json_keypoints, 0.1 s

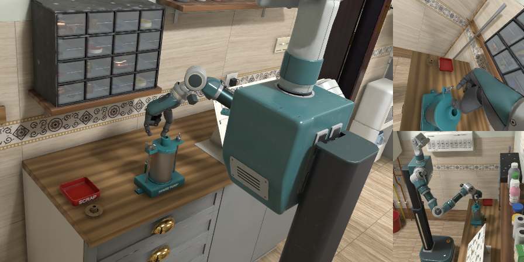R 537 -70 1074, 1 -2 -100, 57 82 -1, 15, tips 15 26 125, 15 68 125, 7 44 74, -10 40 66, -22 39 60. Base. Camera -349 691 1721, 60 -65 -47, -66 -73 15
{"arm": {"points": [536.5, -67.4, 1193.6, 527.4, -84.1, 1073.9, 547.0, -55.4, 1073.4], "thumb": [14.7, 26.0, 124.6], "index": [14.8, 67.7, 125.1], "middle": [6.6, 43.8, 74.2], "ring": [-9.8, 40.3, 66.1], "little": [-21.6, 39.0, 59.6]}, "base": [0.0, 0.0, 0.000]}

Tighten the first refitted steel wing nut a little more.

{"arm": {"points": [536.0, -49.6, 1182.0, 530.8, -66.9, 1062.1, 542.9, -34.2, 1061.9], "thumb": [14.6, 25.7, 124.7], "index": [14.6, 67.9, 125.1], "middle": [6.5, 43.8, 74.2], "ring": [-9.8, 40.3, 66.3], "little": [-21.4, 39.0, 59.6]}, "base": [-0.1, 0.0, 0.000]}
